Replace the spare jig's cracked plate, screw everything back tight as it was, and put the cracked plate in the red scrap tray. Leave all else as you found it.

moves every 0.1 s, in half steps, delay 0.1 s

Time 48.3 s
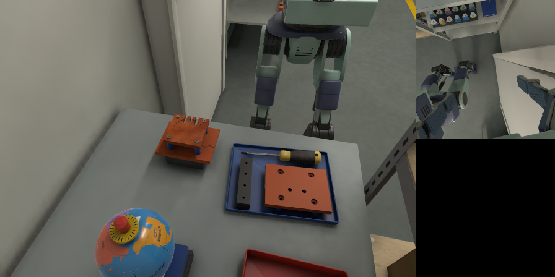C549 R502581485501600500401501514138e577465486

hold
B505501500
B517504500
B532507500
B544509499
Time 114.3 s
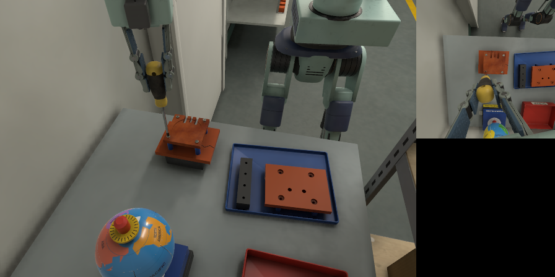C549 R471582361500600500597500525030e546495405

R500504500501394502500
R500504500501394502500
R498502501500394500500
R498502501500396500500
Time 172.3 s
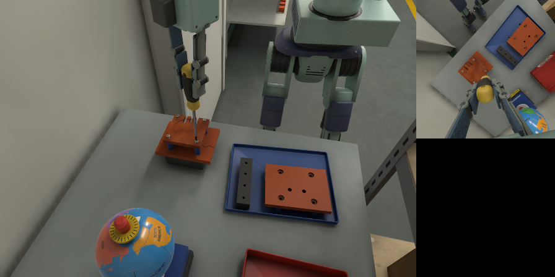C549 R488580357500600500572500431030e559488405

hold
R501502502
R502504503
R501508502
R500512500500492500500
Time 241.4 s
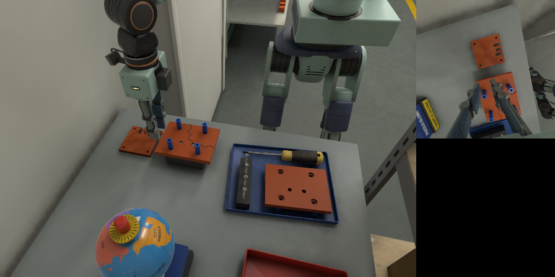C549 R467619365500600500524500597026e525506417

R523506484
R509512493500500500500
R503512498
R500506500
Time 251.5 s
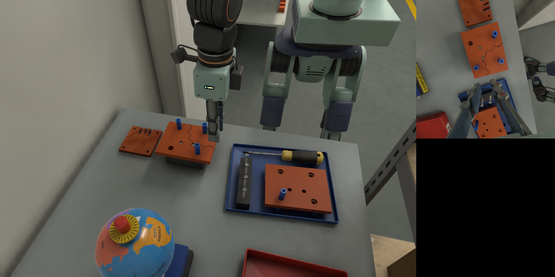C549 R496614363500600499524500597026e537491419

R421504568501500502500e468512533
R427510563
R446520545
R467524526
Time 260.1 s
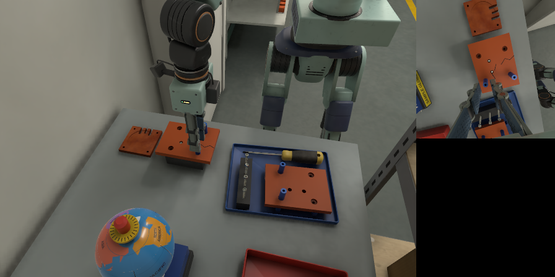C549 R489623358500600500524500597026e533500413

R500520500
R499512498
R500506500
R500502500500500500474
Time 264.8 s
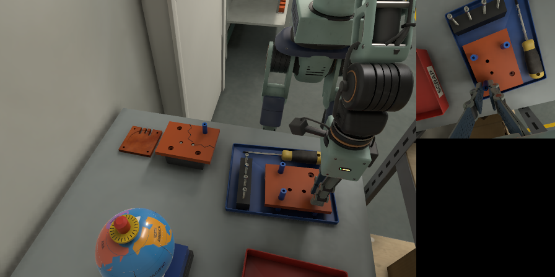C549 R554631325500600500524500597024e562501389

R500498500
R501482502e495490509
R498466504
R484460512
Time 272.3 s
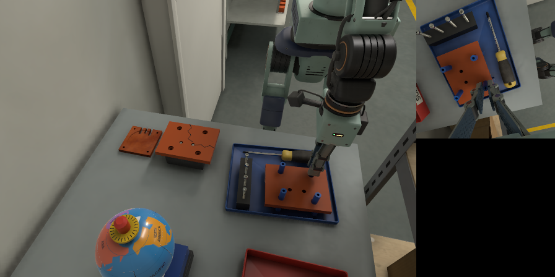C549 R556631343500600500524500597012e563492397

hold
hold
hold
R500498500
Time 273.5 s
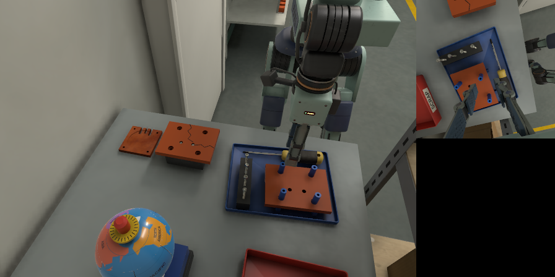C549 R538621350500600499524501597057e556487408

R396498536501500502540
R396500536501500502540
R395504535500500500540e447518524
R396508536500500500529e445522523
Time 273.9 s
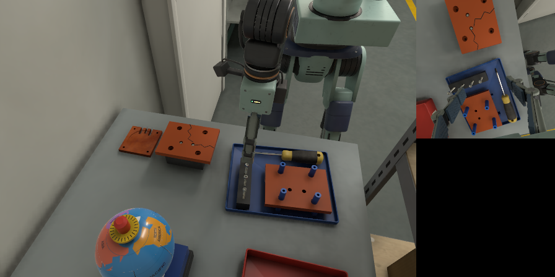C549 R515621357500600500524500597113e545490413

R398512535e449526520
R404514533e453528514
R406518533501500502500e453534514
R411524529
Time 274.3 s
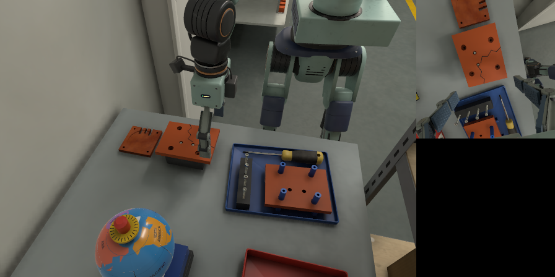C549 R493624365500600500524500597128e534496417

R433530522
R457530513
R481524508
R494514502
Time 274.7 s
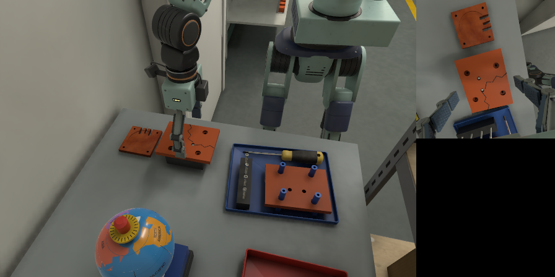C549 R483630368500600500524500597128e527503418

R500506500
hold
hold
hold
R500510500
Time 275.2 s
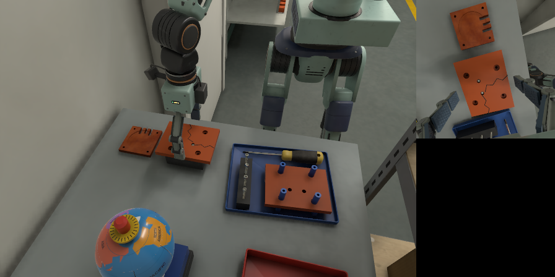C549 R483631368500600500524500597128e527503417

R497518500
R497520500
R499516498
R500510500
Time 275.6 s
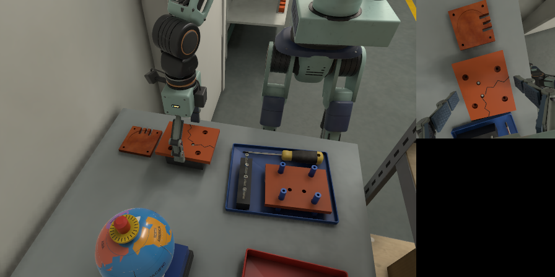C549 R482635368500600500524500597128e526505416

R500504500500500500462
hold
hold
hold
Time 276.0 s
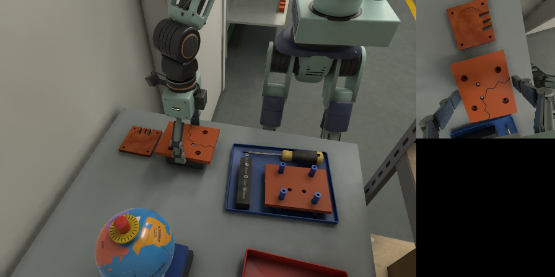C549 R482636368500600500524500597111e526506416

hold
hold
R500498500
R500486500
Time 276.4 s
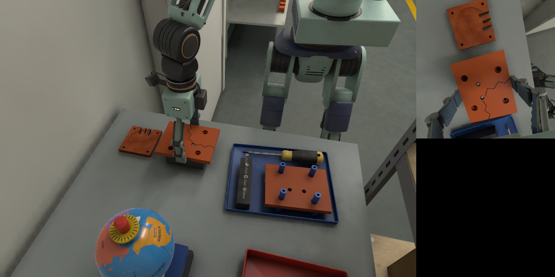C549 R482635368500600500524500597111e526506416

R500472497500496500500
R500464490500480500500
R499466480500462500500
R498472466500450500500
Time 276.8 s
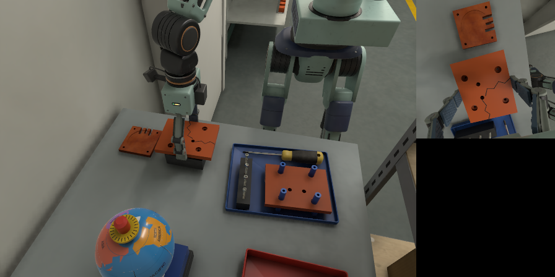C549 R482630367500600500513500599111e527503417

R501478453500444500500
R502484448501444502500
R501490446501446502500e489526486
R499494444500444500500
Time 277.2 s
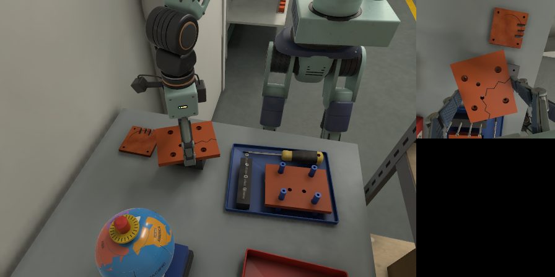C549 R482626356500600500471500596111e525508415

R499498447500446500500
R501504443498444501500
R503510442498444501500
R499518444500446500500
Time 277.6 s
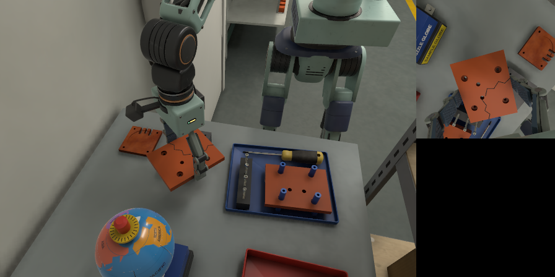C549 R482626344500600500434500575111e523517409

R499524447500446500500
R501538453498446501500
R500548462498448501500
R500552472498458501500
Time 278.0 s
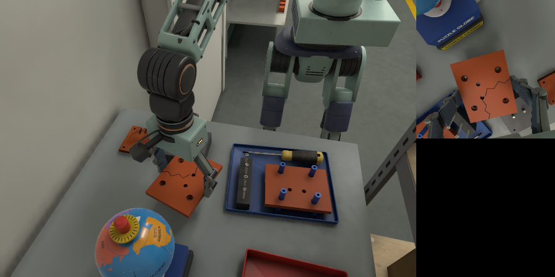C549 R482633333500600500409500541111e523530402

R499548486498472501500
R501530494
R499514498500498500500
R498504501
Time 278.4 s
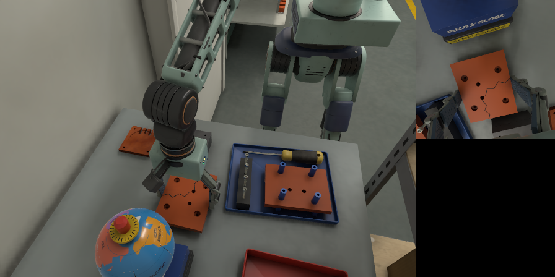C549 R482642330500600499403500524111e522537400

hold
hold
hold
hold
R501504502500498500500
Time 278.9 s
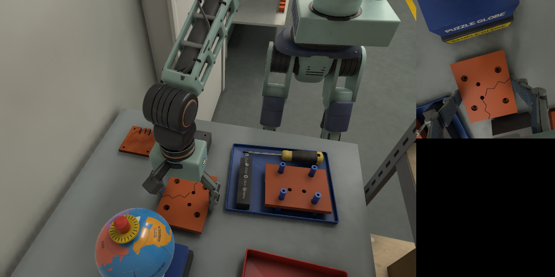C549 R482643330500600500403500525111e522537400

R500510503
R498512501
R500508500
R502504499
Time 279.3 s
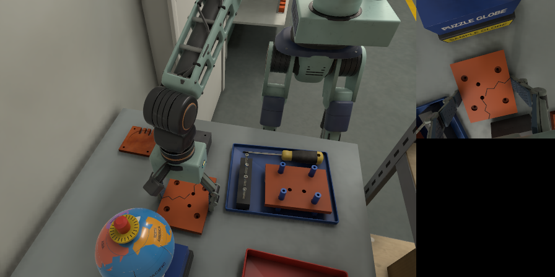C549 R482645330500600500403500524111e522538399

R500504500500500500516
hold
hold
hold
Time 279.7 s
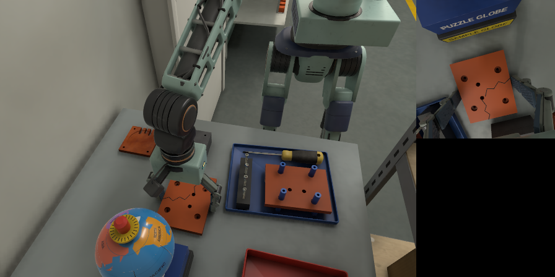C549 R482646330501600500403501524128e522539399

R501498502
R501488502
R503476500500504500500
R518464501500520500500e502464509
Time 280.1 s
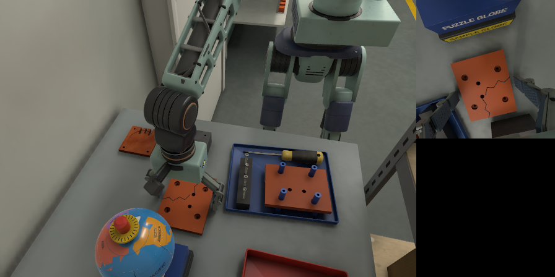C549 R482643330500600500403500525128e522537400

R537458501500536500500
R565454505500550500500
R589458506500558500500
R602462506500560500500
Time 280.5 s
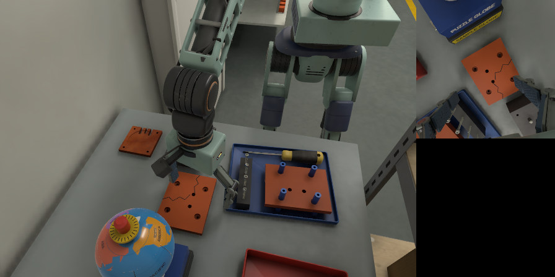C549 R496634331499600500418500557128e527520401

R606466508499560498500
R606472508500560497500
R609478508500560497500e556442497
R607482507500560497500
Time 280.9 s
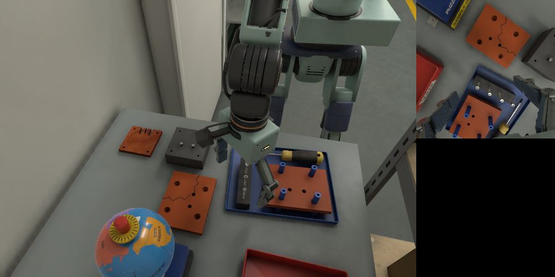C549 R519628333499600499452500588128e540504401

R607486510500562497500
R603494508500560497500
R589504506500556497500
R568514505502550499500
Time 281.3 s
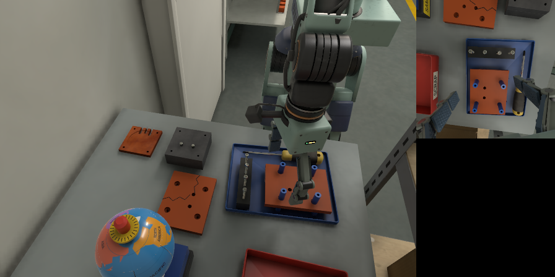C549 R541626335500600499496501600128e554496398

R541520503502540499500
R520520502499522498500
R504514502500508500500
R500506500
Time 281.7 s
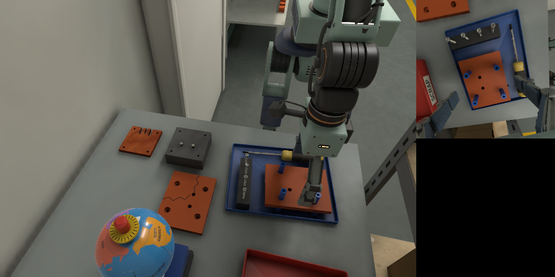C549 R546630336500600500515500599128e558496395

hold
hold
R498508501
R499518498499498498500
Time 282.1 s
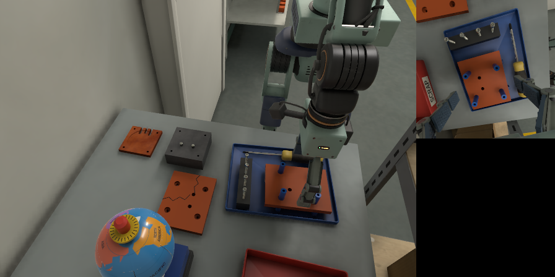C549 R546631336500600500515500599128e558497395

R499528498
R499532498
R500534500e490522487
R500528500
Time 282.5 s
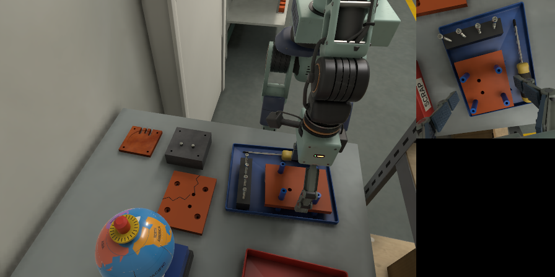C549 R546637336500600500514500599128e556501392

R498520501
R500514500
hold
R500502500
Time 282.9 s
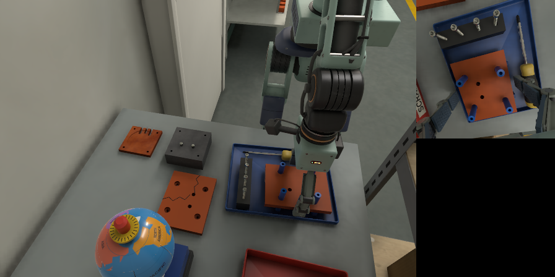C549 R546641336500600500515500599128e556503391

R500500500500500500462
hold
hold
hold
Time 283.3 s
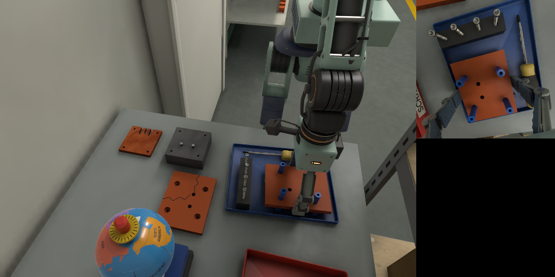C549 R546641336500600500515500599112e556503391

hold
hold
hold
R500488500
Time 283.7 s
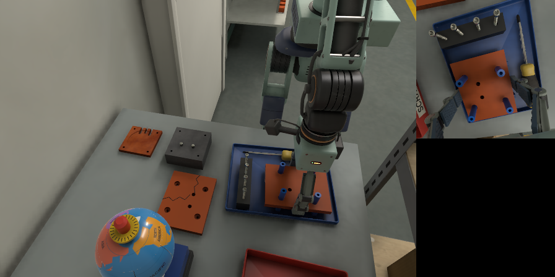C549 R546641336500600500515500599111e556503391

R498470501
R486446508
R473430514500502500500
R455434523502504499500
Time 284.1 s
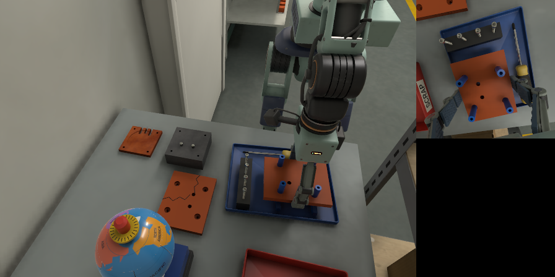C549 R543631337500600499515501599111e556496397

R440446530
R430462535500502500500
R426470538501504502500e470486539
R424476540501504502500e467492536
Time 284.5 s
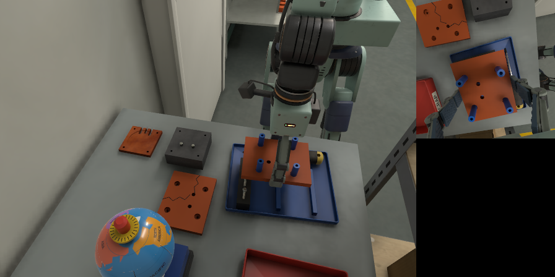C549 R529621345500600500518500598111e551492405

R423482538
R421488539500502500500
R423492541500504500500
R423496541
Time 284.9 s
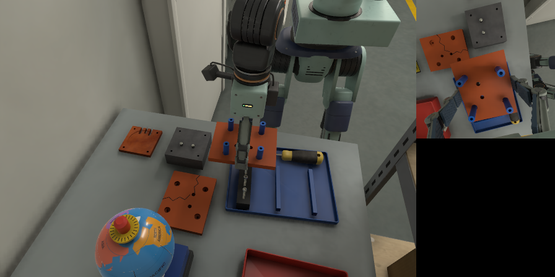C549 R512619353501600500520500598111e544491412

R421500539501504502500
R421506539
R423514541500504503500
R426522538
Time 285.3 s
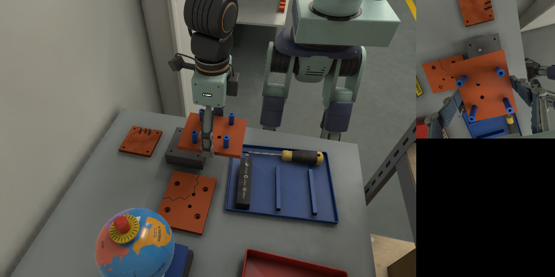C549 R495620362500600500522500598111e536495416

R430530535500504500500e456532515
R450540524
R468544518
R486532508500502503500
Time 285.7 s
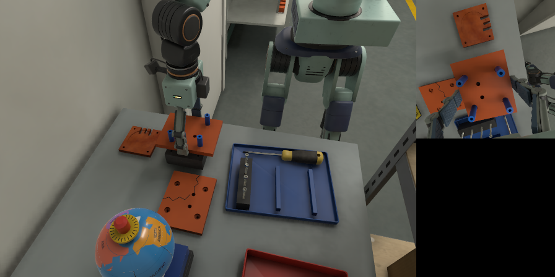C549 R483629368501600500524500597111e528502417

R496516501
hold
hold
R501498502
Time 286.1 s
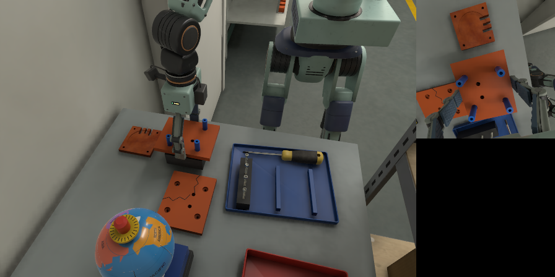C549 R482631368500600500524500597111e528503416

hold
hold
hold
R500502500500498500500
R500508500
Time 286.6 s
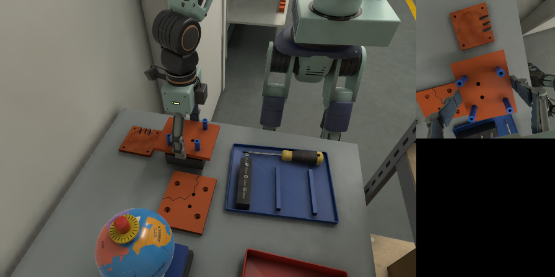C549 R482632368500600500524500597111e527503417

R500512500
R499512498
R500512500
R500510500
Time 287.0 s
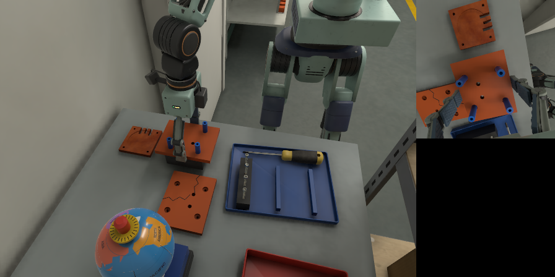C549 R482635368500600500524500597111e527505416

hold
hold
hold
R500502500501500502516
hold
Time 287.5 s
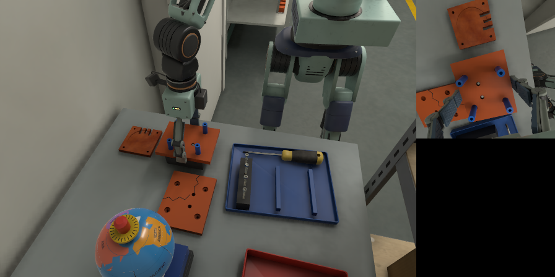C549 R482635368500600499523501597111e526505416

hold
hold
hold
hold
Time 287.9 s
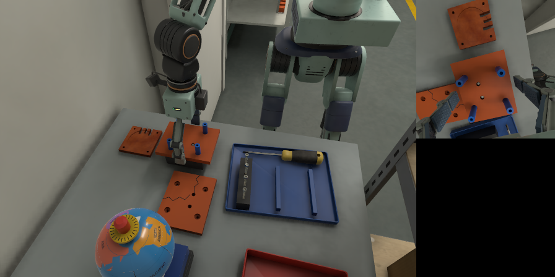C549 R482636368499600500523500597128e526505415

R500492500
R500476500
R501462502
R501452502
R492454503502500499482
